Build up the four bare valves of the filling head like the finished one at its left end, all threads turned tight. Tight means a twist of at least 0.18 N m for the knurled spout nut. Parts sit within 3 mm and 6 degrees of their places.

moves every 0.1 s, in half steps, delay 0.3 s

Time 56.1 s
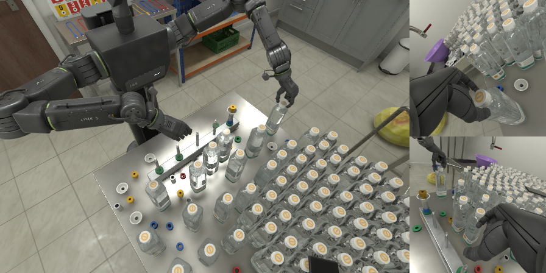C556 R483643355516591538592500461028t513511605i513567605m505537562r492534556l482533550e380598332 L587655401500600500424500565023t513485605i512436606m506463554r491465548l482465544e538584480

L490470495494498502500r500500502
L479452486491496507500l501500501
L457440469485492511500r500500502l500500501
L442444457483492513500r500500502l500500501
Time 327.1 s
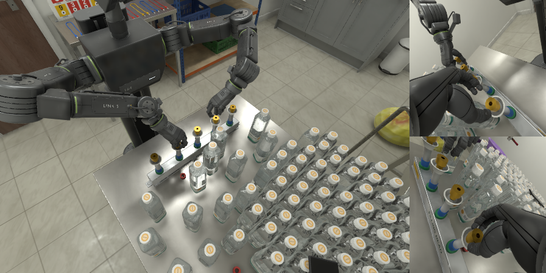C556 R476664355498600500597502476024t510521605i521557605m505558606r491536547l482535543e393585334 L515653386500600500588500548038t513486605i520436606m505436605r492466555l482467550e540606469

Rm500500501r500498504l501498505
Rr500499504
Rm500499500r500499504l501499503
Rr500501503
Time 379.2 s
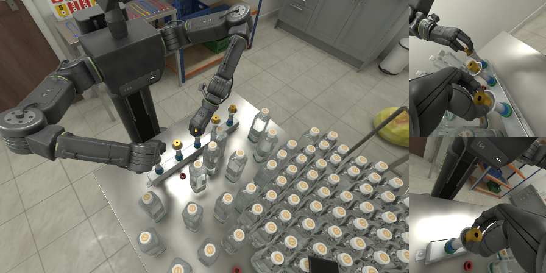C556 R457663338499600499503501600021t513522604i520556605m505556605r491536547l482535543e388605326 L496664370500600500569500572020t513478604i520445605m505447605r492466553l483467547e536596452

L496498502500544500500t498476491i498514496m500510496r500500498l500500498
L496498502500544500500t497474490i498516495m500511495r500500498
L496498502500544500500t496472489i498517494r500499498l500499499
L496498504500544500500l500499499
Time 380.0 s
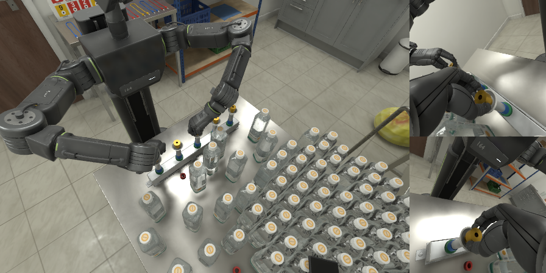C556 R457663338499600499503501600021t514522604i520556605m505556605r491536547l482535543e388605326 L496664370500600500593500537019t518477604i520445606m505448605r492466548l482466544e537605445

Rt500511497i499492498m500492498
hold
Lt499480493i498513496m500507497r500499500
Ri499493498 L497500506t500493498i499504499m500502499
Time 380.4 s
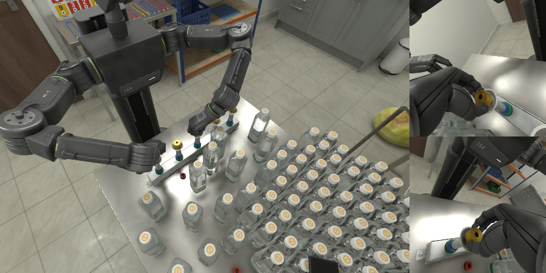C556 R457663338499600499503501600020t513523604i520556605m505556606r491536547l482535543e388605326 L496664369500600500597500524018t512477604i520444606m505449605r491464547l482465543e537606443

Lt500501500i500499500m500499500r500501500
Lt500501500m500498500r500501500
Lt500501500i500498500m500498500
Rt499507499i499495499m500495498 Lt500501500i500498500m500497500
L498498504t500504500i500495500m500493500r500500501l500500501
L498486504t501508500i500493500m501488500
Rt500509498 L500472502t501507500i500495500r500501505l500502504e496484498
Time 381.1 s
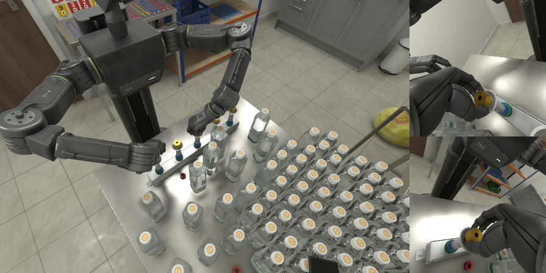C556 R457663338499600499504501600021t513522604i520556605m505556606r491536547l482535543e388605326 L496664370500600500597500524023t512479604i520442606m505446605r491465547l482465543e537606443

L500458502t500503500m500495500r500501504l500501503e494476499
L498450502l501502505
L498452504m500501500r500500502
L498460504l501501503
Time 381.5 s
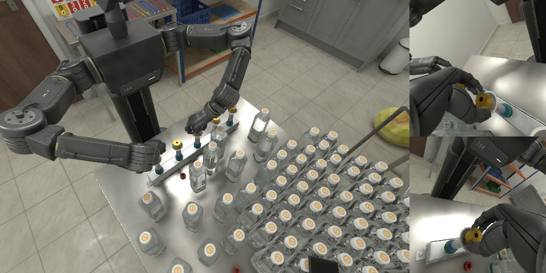C556 R457663339499600499504501600021t513522605i520556605m505556606r491536547l482535543e388605326 L496662370500600500597500524037t513486604i520436606m506436605r491466549l481465544e536606444

L498474502r500500502
Lr500500502
hold
Lr500500501
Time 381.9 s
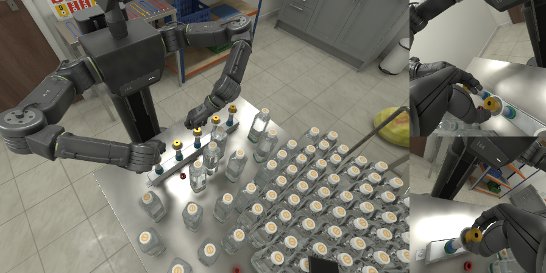C556 R457663339499600499504501600021t513522605i520556605m505556606r491536547l482535543e388605326 L496654370500600500597500524038t512486604i520436606m505435605r492466553l482468549e536602444

Lr500500501
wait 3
L500500502
hold
hold
R498498502500546500500t500512497i499493498m500493498 L500498502
R498500502500594500500t500513496m500493497e428492502
R498500500500632500500t501515496i499492498m500491497e396498505
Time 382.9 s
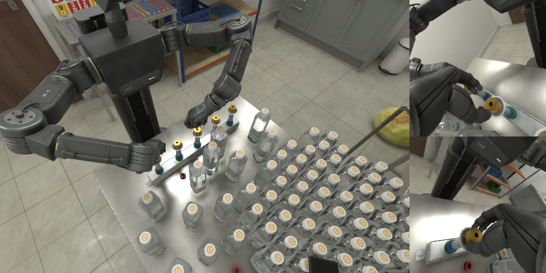C556 R457663339499600499504501600021t513522605i520556605m505556606r491536547l482535543e388605326 L496653370500600500597500524038t512486604i520436606m506436605r492466555l482468550e536601444

R498498500500644500500t502516495i499491497m499490496
R498498500500648498500t503518495i498490497m499489496
R498498500500648498500t503520494i498489497m499488496e420468525
R498498502502640496500t503519494
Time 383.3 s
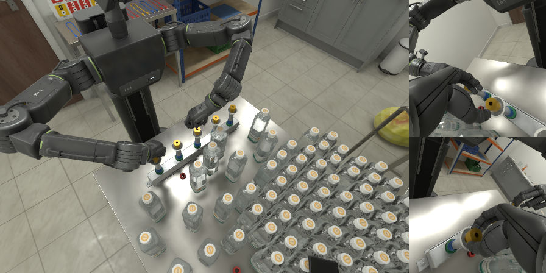C556 R457664338498600499550502587020t512523604i520555605m505556605r491536547l482535543e379604326 L496653370500600500597500524038t512486604i520436606m506436605r492466555l482468550e536601445

R498500504502630496500i498488496e469468519
R498498504502614496500e487494507
R500498504502598496500e498516496
R500498502500586496500
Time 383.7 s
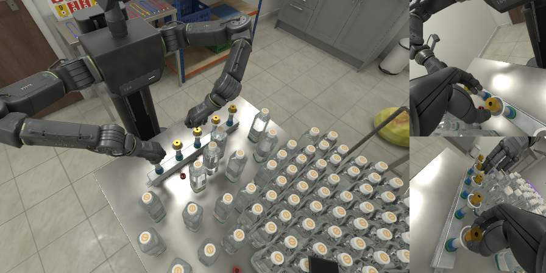C556 R457664338497600499595503532019t513524604i521556605m504555606r491536547l482535543e365600329 L496653370500600500597500524038t512486604i520436606m506436605r492466555l482468550e536601444

R500498502500580498500
R500498502498578498500
R500498502498576500500
R500498502500576500500e558480495
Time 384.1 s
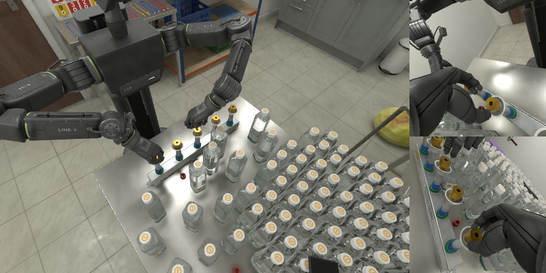C556 R457664339499600501595501468019t512524604i521555605m504555606r491536547l482535543e363599330 L496653370500600500597500524038t512486604i520436606m506436605r492466555l482468550e536601444

R500498502500574500500e566472498
R500498502500574500500e573462504
R498500502500574500500t502517495i498490497m501491496e579450513
R498500502500574500500t502515496i498491498m501492497e586438525
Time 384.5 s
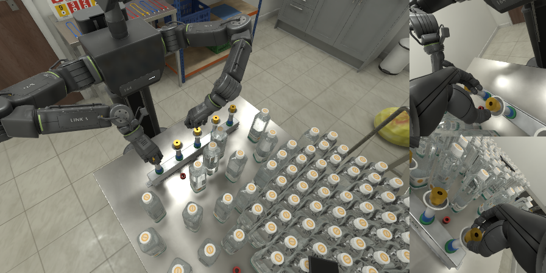C556 R457664339499600501573501432019t512523604i520555605m504555606r491536547l482535543e370598329 L496653370500600500597500524038t512486604i520436606m506436605r492466555l482468550e536601444

R498498502498576500500t502517495i498490497m501491496e591432535
R498498502498576500500t504515496i498492498e592430543
R498500502498576500500t506517495i498491497m499490496e590434549
R498500502500574500500t507519494i498490497m499488495e587438555
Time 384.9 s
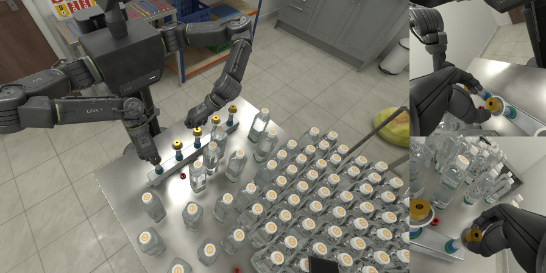C556 R457664339500600502540501408019t511523604i520554605m505555606r491536547l482535543e382591331 L496653370500600500597500524038t512486604i520436606m506436605r492466555l482468550e536601444

R498500502500574500500t508520493e583444559
R496498502500566500500e573456554
R496498502500552500500e556470544
R496498502500538500500e541480533
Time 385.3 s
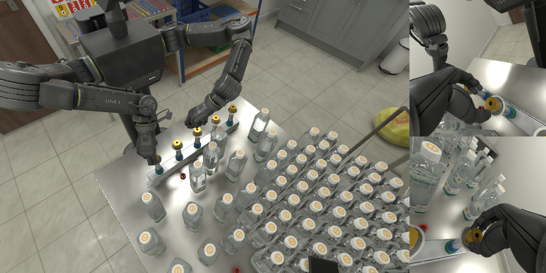C556 R457664339501600501504501400019t510523604i520554605m505555606r491536547l482535543e396579338 L496653370500600500597500524038t512486604i520436606m506436605r492466555l482468550e536601444

R496498502500530500500t510519494m499487495
R496498502500494500500e498506494
R496498502500486500500t512520493i497490496
hold
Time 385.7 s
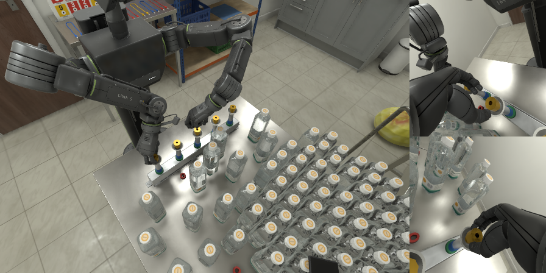C556 R457664339501600501470501405018t508524604i521554605m506556606r491536547l482535543e406573346 L496653370500600500597500524038t512486604i520436606m506436605r492466555l482468550e536601444

hold
hold
R498500502500496500500t508514496i498492498m499491497e502498502
R500498500500488500500t503504499i499498499m500497499e500494506
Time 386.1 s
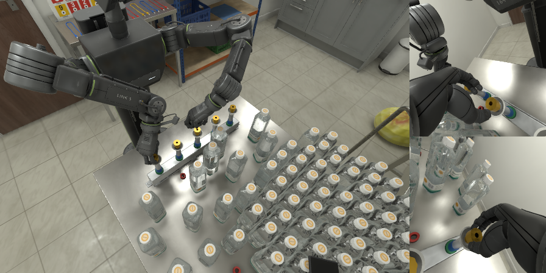C556 R457664339501600500474501403019t510523604i521554605m506555606r491536547l482535543e405573345 L496653370500600500597500524038t512486604i520436606m506436605r492466555l482468550e536601445

R500498502500464500500t500499500i500501500m500501500
R500498502500436502500t500499500i500501500m500501500
R498500502500412502500t500498500i500502500m500502500
R498500502500400500500t500498500i500502500m500502500e405538448
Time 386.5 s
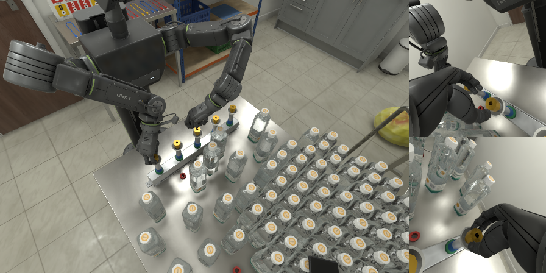C556 R457664339501600501478501402020t510523604i521555605m506556606r491536547l482535543e405573346 L496653370500600500597500524038t512486604i520436606m506436605r492466555l482468550e536601445

R498500504500394498500t500494500i500506500m500506499r500500501l500500501e380574428
R498498504500398498500t501494500i500506500l500498502e371600422
R496498500498426498500t502496500r500498505l500499502
Ri499502500m500501500r500499503l501498504
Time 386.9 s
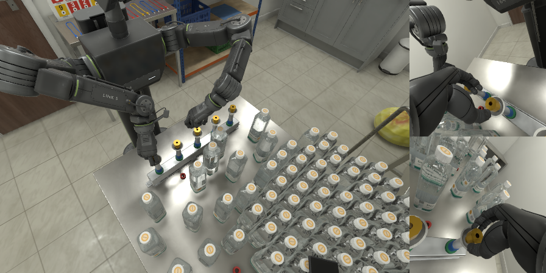C556 R458664339499600501517501402025t510520604i521557605m506558606r491536547l482535543e397573343 L496653370500600500597500524038t512486604i520436606m506436605r492466555l482468550e536601444

Rl500500503
Rt501500500r500499503l500500502
Rl500500501
Rr500499503l500500501
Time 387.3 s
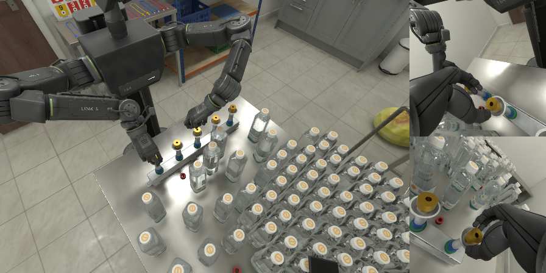C556 R457664339500600500560500420035t512515604i520563605m506564605r491534551l482533546e380585333 L496653370500600500597500524038t512486604i520436606m506436605r492466555l482468550e536601445

Rl501500501e498512494
Rl501500501
R500498502500500498500t500505500i500496500m500495500r500500501l501499502e493518491
hold
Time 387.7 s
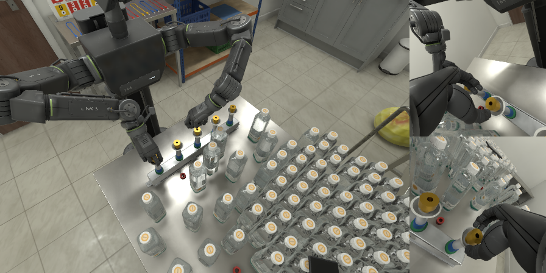C556 R457664339500600500560500420035t512515604i520563605m506563605r491533554l481533548e379586333 L496653370500600500597500524038t512486604i520436606m506436605r492466555l482468550e536601444

Ri500496500m500495500l500500501
Rt500504500i500496500m500495500
Ri500496500m500495500
Rt500504500i500496500m500495500
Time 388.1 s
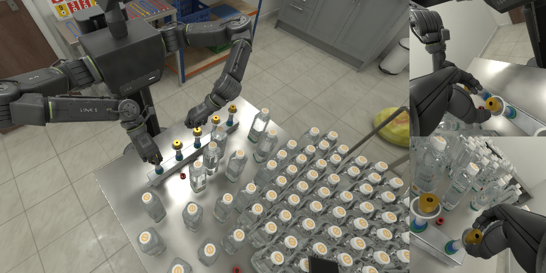C556 R458663339500600500560500420028t513519604i520559605m506559605r492533555l482532550e379588332 L496653370500600500597500524038t512486604i520436606m506436605r492466555l482468550e536601444

Rt500499500i500496500m500500499
R498500502i500496500m500500499
Rt501507498i500498499m500495498
Rt502518495i499493498m499490497r500501498l500500498
Rt502522493i498491497m499488496r500500497l501500498
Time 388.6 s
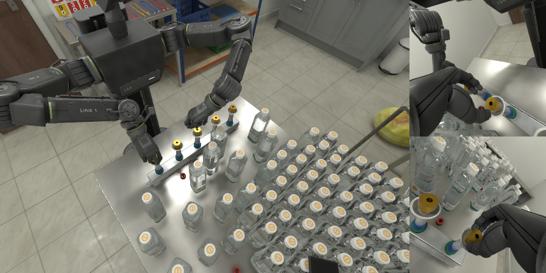C556 R458663339501600500560500420023t513520605i520555605m506557606r491533555l482533550e378588332 L496653370500600500597500524038t512486604i520436606m506436605r492466555l482468550e536601444

hold
R498498500500506500500t501519494r500500498l501500498
R498498500500520500500i499491497m500488495r500500498
R498498500500532500500r500500498l500500498
R498500500500540500500r500500498l500500498
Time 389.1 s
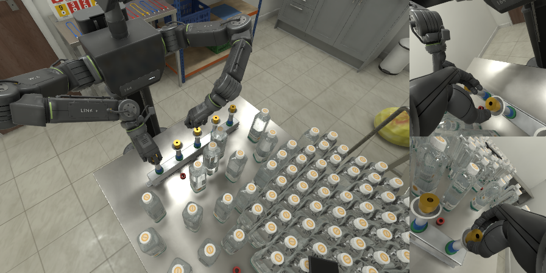C556 R458664339501600500560500420019t513523604i519554605m505555605r492533553l483533548e378588332 L496653370500600500597500524038t512486604i520436606m506436605r492466555l482468550e536601445

R498500500500542500500r500500498
R498500500500544500500t504522492i498491497m499487495r500500498l500501498e549482510
R496498500500544500500t505525491i498490497m499485494r500501498e554472520
R496498500500544500500t507528489i498489496m498483493e556460527
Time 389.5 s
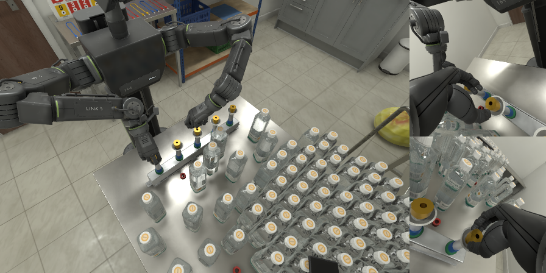C556 R458664339501600500546500411019t511523604i520553605m506556605r492533551l482533546e382588332 L496653370500600500597500524038t512486604i520436606m506436605r492466555l482468550e536601445

R496500500500544500500m498483492r500501499l500501499e557458531
R496498500500544500500t510528489r500501499e557458535
R496498500500538502500m499483492l500501499e547466532
hold
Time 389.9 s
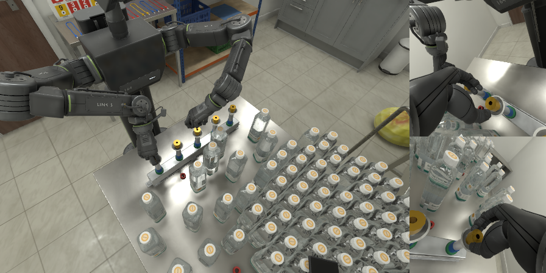C556 R458663339501600500524500403018t507523604i520552604m506556606r492534549l482534544e390584334 L496653370500600500597500524038t512486604i520436606m506436605r492466555l482468550e536601445

Rt514528489i498491497r500501499
R494498500500506500500
Rt516528489m499482492
hold
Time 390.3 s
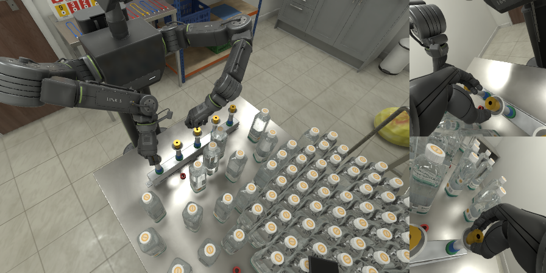C556 R458664339500600500506500400017t505524603i520551604m506556605r492535548l482535543e397578339 L496653370500600500597500524038t512486604i520436606m506436605r492466555l482468550e536601445

Rt513522492i498493497m498486494 L496494502500498500500t500503500i500497499m500497500
R496500500t504508498i499497499m499495498e504496504 L493476507500490500500t500508500i500492499m500492500
Rt499500500i500501500m499500500e507490507 L485454515500480500500t500508500i500492500m500492500
Rt500499500m500501500e509486513 L473440532500466500500
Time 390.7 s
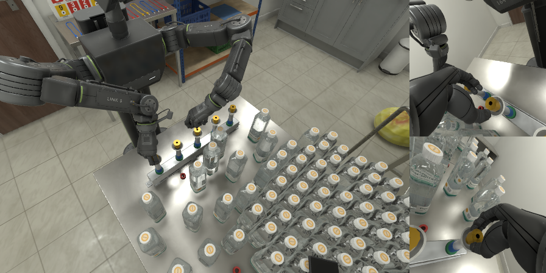C556 R458663339500600500504500400018t507524604i521551604m507556605r492536547l482535543e398577340 L496653370500600500597500524038t512486604i520436606m506436605r492466555l482468550e536601445

Rt501499500i500502500m500502500e509484513 L460438548500452500500
Rt501498500i500502500m500503500 L453444556500444500500
R496494502t502495500i500506500m500505500r500499501l500499501 L449450562500440500500
R493474509500508500500t504492500i499511500m499506499r500498503l500500502 L445454565500440500500e481442582
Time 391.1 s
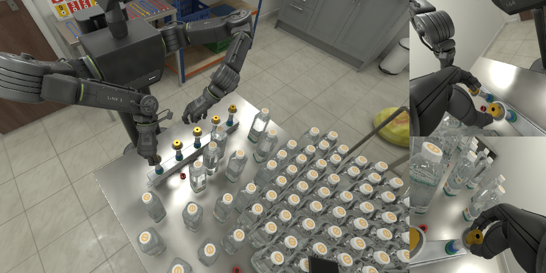C556 R458664338500600500504500400021t505521604i521553605m506557606r492536547l482535543e398576341 L494647373500600500593500535054t512493604i520427605m506428605r492466555l482468550e536598448

R485450515500518500500t505494501i498511501m499504500r500499505l500498504e491462533 L443456567500444502500e473440581
R473432532500536500500t504497501i499506501l500499502e495436563 L445460563500458502500e473448566
R462426547500548500500t503499500i499502500m500502500r500500503l501499504e501420584 L453466558500474502500e478464552
R455428558500558500500t502494500i500505500m500507500l501499503e502424590 L469478541
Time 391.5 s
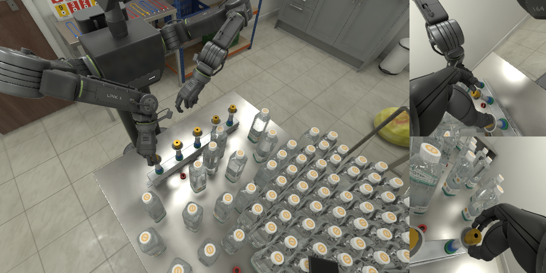C556 R457662339500600500502500400034t508516604i521561605m506563605r492534549l482535544e399574342 L486638383501600500577499564054t512494604i520427606m506427605r492466555l482468550e534589462

R451432562500562500500t501492500i500508500m500509500r500500502l501499503e498430595
R447436565500562500500e492438593 L495496506
R445438565500558500500r500500502l500500501e481446588
R445442563500542502500e472456579
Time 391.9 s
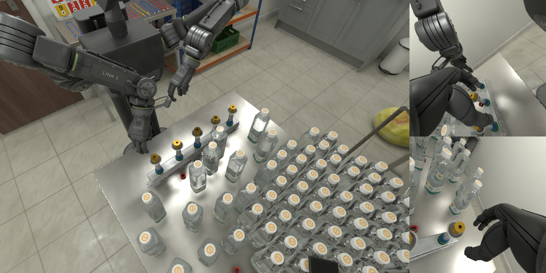C556 R451650346501600500476500403044t512511604i520568605m505568605r492534553l482533548e398563354 L479633391500600499566500575054t512494604i520427606m506427605r492466555l482468550e530581472

R451450556502526502500t501499500e465468561
R467466539
hold
R493494507
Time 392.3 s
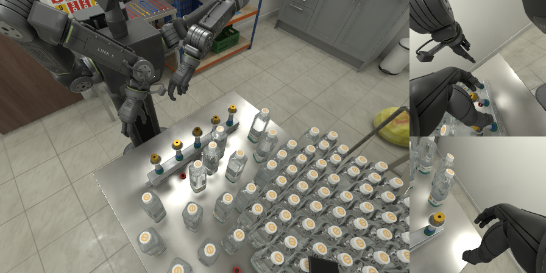C556 R443640356501600499449500414054t512506604i520573606m505573606r492534555l482533550e395553368 L479633392500600500566500575054t512494604i520427606m506427605r492466555l482468550e530581473

hold
L498500500
hold
hold
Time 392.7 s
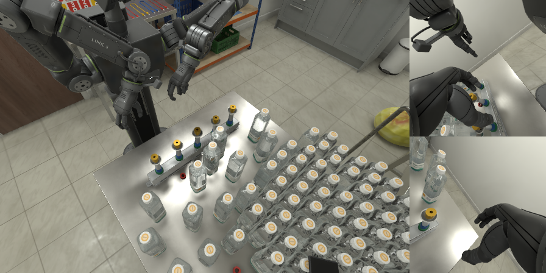C556 R440637360500600500446500416055t513506604i520573606m505573606r492534555l482533550e391551373 L479633392500600500566500575054t512494604i520427606m506427605r492466555l482468550e530581473

hold
R496500498 L496498500
hold
hold
hold
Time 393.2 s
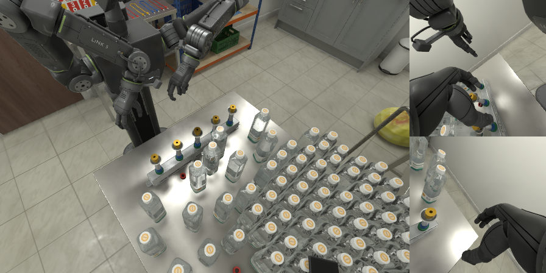C556 R440637360500600500446500416055t513506604i520573606m505573606r492534555l482533550e391551373 L479633392500600500566500575054t512494604i520427606m506427605r492466555l482468550e530581473

hold
hold
hold
hold
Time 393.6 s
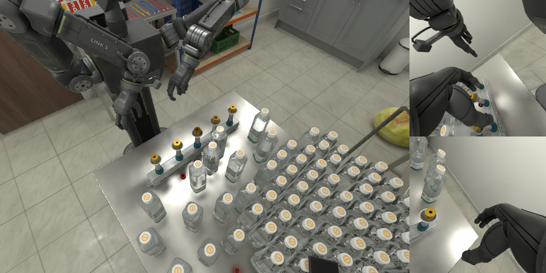C556 R440637360500600500446500416055t513506604i520573606m505573606r492534555l482533550e391551373 L479633392500600500566500575054t512494604i520427606m506427605r492466555l482468550e530581473

hold
hold
hold
hold
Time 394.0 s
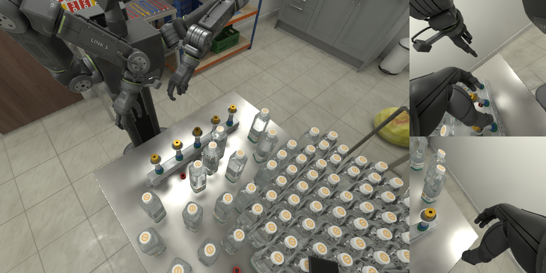C556 R440637360500600500446500416055t513506604i520573606m505573606r492534555l482533550e391551373 L479633392500600500566500575054t512494604i520427606m506427605r492466555l482468550e530581473

hold
hold
hold
hold
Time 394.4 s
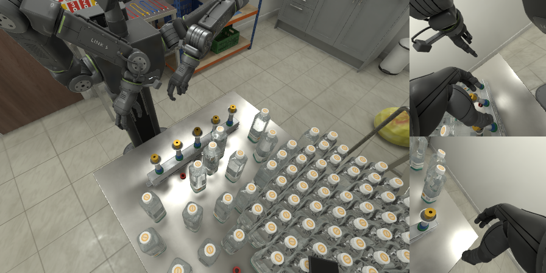C556 R440637360500600500446500416055t513506604i520573606m505573606r492534555l482533550e391551373 L479633392500600500566500575054t512494604i520427606m506427605r492466555l482468550e530581473

done
